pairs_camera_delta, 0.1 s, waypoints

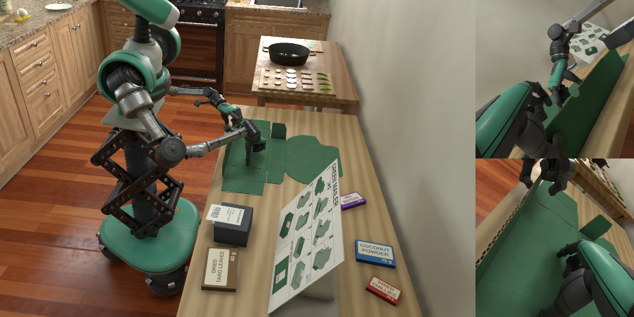R 61 -11 1633, -3 82 57, 30 -54 79, 73, tips 15 -14 122, 15 104 124, 6 44 74, -10 40 66, -22 39 60. L -15 -130 1699, 34 93 11, -55 10 83, 31, tips 13 -16 108, 15 -80 111, 6 -44 75, -10 -40 66, -21 -39 60. Base. Camera 935, 5 -82 -57

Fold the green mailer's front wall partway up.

R: position x=-4 y=+13 z=+6 rotation rx=-0.4 ry=-0.6 rz=+0.6 grip=-15 thumb thumb_x=+0 thumb_y=+6 thumb_z=+2 index index_x=+1 index_y=-13 index_z=+4 middle middle_x=+0 middle_y=+0 middle_z=+0 ring ring_x=+1 ring_y=+0 ring_z=+0 little little_x=+0 little_y=-1 little_z=+0 | L: position x=-30 y=-13 z=+39 rotation rx=-2.1 ry=+4.9 rz=+2.4 grip=+1 thumb thumb_x=-2 thumb_y=+0 thumb_z=+0 index index_x=+0 index_y=+0 index_z=+0 middle middle_x=+0 middle_y=+0 middle_z=+0 ring ring_x=+0 ring_y=+0 ring_z=+0 little little_x=-1 little_y=+0 little_z=+0 | base forward=+0 left=+0 turn_left=-0.1
